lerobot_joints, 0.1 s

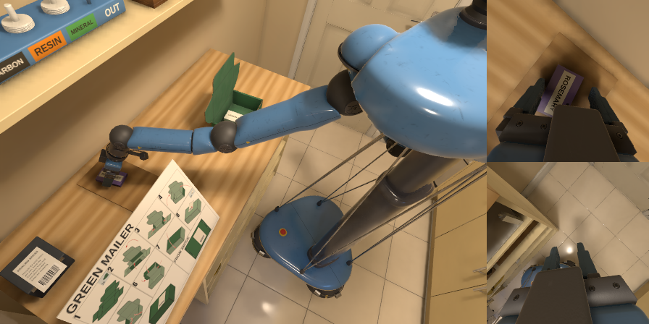R joints 15 -12 125 7 -88 -16, 432 -285 -9, 42 0 -91, 2 -100 1, 36. L joints 64 50 40 -3 -64 5, 391 862 28, 16 41 -90, 93 -37 0, 88. Torso joints 685. Base. Camera -259 714 889, 48 -31 -82, -43 -90 9
{"right_j1.pos": 15.3, "right_j2.pos": -12.2, "right_j3.pos": 124.7, "right_j4.pos": 6.5, "right_j5.pos": -88.4, "right_j6.pos": -15.5, "right_grip.pos": 39, "left_j1.pos": 63.6, "left_j2.pos": 49.9, "left_j3.pos": 40.5, "left_j4.pos": -2.5, "left_j5.pos": -64.2, "left_j6.pos": 5.2, "left_grip.pos": 94, "t1.pos": 684.9, "forward.pos": 0.0, "left.pos": 0.0, "turn_left.pos": 0.0}

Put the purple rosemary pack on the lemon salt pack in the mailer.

{"right_j1.pos": 15.3, "right_j2.pos": -12.3, "right_j3.pos": 124.8, "right_j4.pos": 6.5, "right_j5.pos": -88.4, "right_j6.pos": -15.6, "right_grip.pos": 39, "left_j1.pos": 62.8, "left_j2.pos": 49.6, "left_j3.pos": 41.0, "left_j4.pos": -2.9, "left_j5.pos": -64.4, "left_j6.pos": 6.1, "left_grip.pos": 94, "t1.pos": 684.9, "forward.pos": 0.1, "left.pos": 0.0, "turn_left.pos": 0.0}
